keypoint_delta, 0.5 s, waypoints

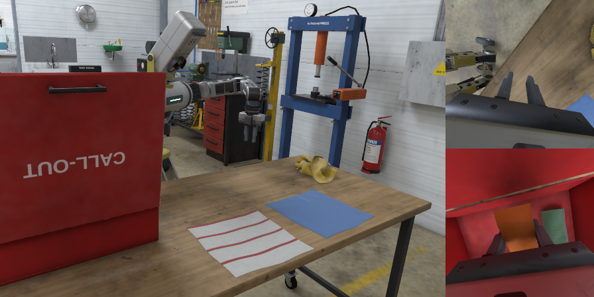R -412 424 858, 17 95 -25, -82 0 -57, 50. L 150 429 1625, 0 100 0, 88 0 -47, 28. Base. Camera 573, 1 28 96, 100 -5 0

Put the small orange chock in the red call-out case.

R491573483494501497504500503 L500500500 B500500500
